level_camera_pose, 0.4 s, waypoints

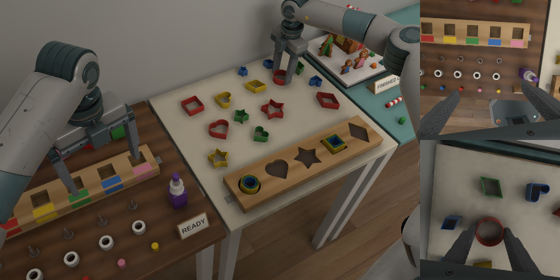R 264 841 978, 0 100 0, 51 0 -86, 57. L -200 612 417, 0 100 0, 76 0 65, 128. Base. Camera 865, 1 78 63, 100 -2 0
R566710495500600500551500414057 L450653354500600500576500565128 B500500500

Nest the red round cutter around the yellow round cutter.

R565701491500600500551500414054
